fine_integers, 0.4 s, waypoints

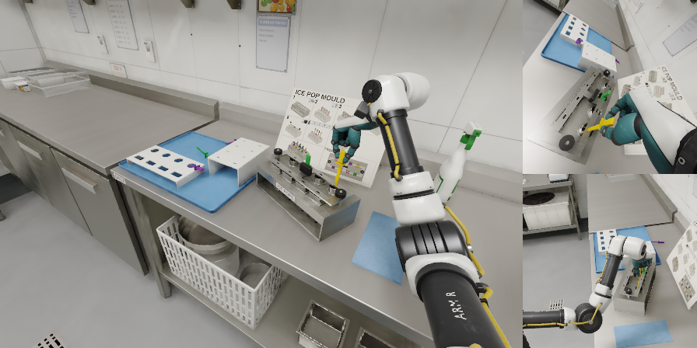R 529 -534 1112, 0 1 -100, 100 9 0, 4, tips 16 33 125, 16 60 126, 7 44 68, -10 42 61, -22 40 55. Base. Head -28 31. Camera 97 -48 1447, 73 -40 -55, -47 -88 2
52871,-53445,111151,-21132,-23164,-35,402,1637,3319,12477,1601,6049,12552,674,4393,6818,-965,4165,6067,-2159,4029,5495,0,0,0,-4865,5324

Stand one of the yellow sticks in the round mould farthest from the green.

52721,-53333,109890,-21194,-23235,63,0,1715,3870,12293,1622,5538,12443,671,4395,6832,-968,4165,6072,-2132,4030,5503,-11,-12,2,-4869,5332
